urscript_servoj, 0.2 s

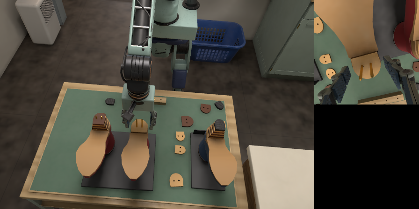R joints 11 43 10 77 -8 60 -1, 619 -52 201, 0 0 -100, 1 -100 0, 73. Torso joints 413. Base. Camera 1050 5 932, -58 0 -82, -7 100 5
servoj([0.1907, 0.7578, 0.1658, 1.3464, -0.1334, 1.0475, -0.0154])
rq_move(120)
set_torso([0.413])
set_base([0.000, 0.000, 0.0000])

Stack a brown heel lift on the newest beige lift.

servoj([0.1725, 0.7001, 0.1369, 1.4199, -0.1053, 1.0282, 0.1052])
